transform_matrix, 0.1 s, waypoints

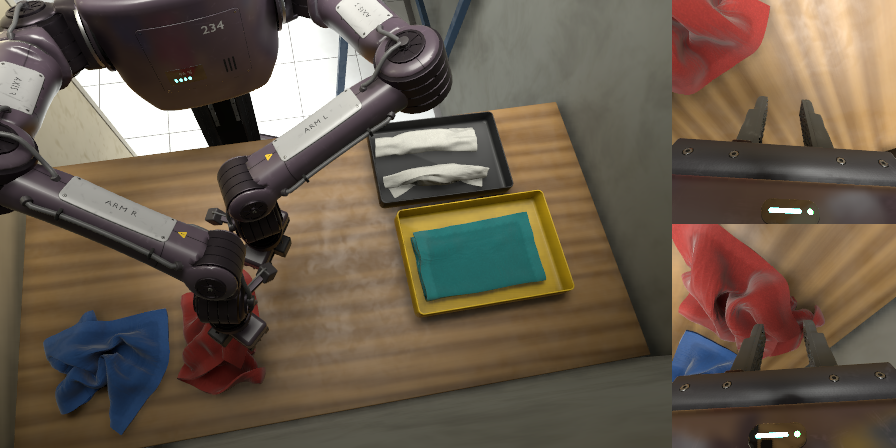R 567 -81 133, 10 -6 -99, 80 59 5, 41. L 434 13 121, 0 0 -100, -76 65 0, 34. Base. Camera 701 29 1012, -30 14 -94, 32 95 3
right matrix: -0.587 0.804 0.099 0.567 0.803 0.593 -0.058 -0.081 -0.105 0.045 -0.993 0.133; gripper: 0.041
left matrix: -0.649 -0.760 -0.002 0.434 -0.760 0.649 0.004 0.013 -0.002 0.004 -1.000 0.121; gripper: 0.034
base: 0.000 0.000 0.000

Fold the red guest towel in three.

right matrix: -0.692 0.713 0.114 0.583 0.710 0.701 -0.073 -0.097 -0.132 0.031 -0.991 0.125
left matrix: -0.719 -0.695 0.005 0.427 -0.695 0.719 0.001 -0.025 -0.004 -0.002 -1.000 0.108
base: 0.000 0.001 0.000
